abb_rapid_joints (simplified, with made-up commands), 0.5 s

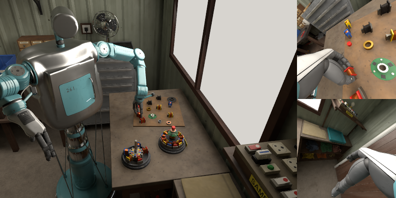R joints 59 65 -20 115 69 -99 31, 451 -375 437, 0 0 -100, 100 0 0, 96, tips 15 -12 123, 21 106 124, 4 106 125. L joints 25 71 -63 114 65 -83 -152, 237 385 44, 25 -7 -97, 93 -26 26, 31, tips 15 -23 125, 24 -69 125, 6 -69 125. Torso joints 408. Base. Camera 1038 -567 960, -51 67 -54, 79 62 2
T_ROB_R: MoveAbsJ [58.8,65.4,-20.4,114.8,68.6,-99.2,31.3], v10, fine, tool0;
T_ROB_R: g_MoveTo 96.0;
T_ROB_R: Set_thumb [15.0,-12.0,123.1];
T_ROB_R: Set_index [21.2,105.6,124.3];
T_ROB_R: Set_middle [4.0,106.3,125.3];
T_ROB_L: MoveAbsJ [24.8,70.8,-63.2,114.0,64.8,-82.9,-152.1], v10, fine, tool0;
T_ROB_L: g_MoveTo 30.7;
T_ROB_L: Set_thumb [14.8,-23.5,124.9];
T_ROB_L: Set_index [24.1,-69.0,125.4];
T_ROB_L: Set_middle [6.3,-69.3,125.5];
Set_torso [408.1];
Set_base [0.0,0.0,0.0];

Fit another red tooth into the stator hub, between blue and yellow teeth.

T_ROB_R: MoveAbsJ [58.8,65.5,-20.3,114.8,68.7,-99.2,31.3], v10, fine, tool0;
T_ROB_L: MoveAbsJ [25.5,71.2,-62.5,115.7,65.9,-84.4,-150.3], v30, fine, tool0;
T_ROB_L: g_MoveTo 14.0;
T_ROB_L: Set_thumb [16.3,-39.9,120.0];
T_ROB_L: Set_index [22.8,-61.6,123.2];
T_ROB_L: Set_middle [6.4,-61.5,122.1];
Set_base [-0.1,0.1,0.0];
